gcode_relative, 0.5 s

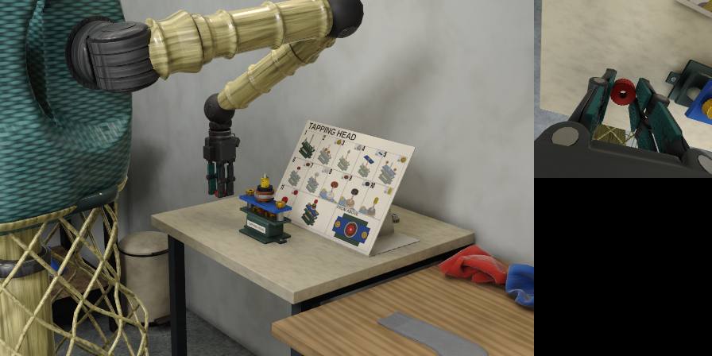R 542 11 94, 0 -1 -100, -10 -99 1, 30. Base. Camera -811 -1478 708, 69 67 -28, 70 -72 1

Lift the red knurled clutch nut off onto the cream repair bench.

G91 G1 X0.1 Y24.9 Z-66.3 A0.0 B0.0 C-8.2 S0.0
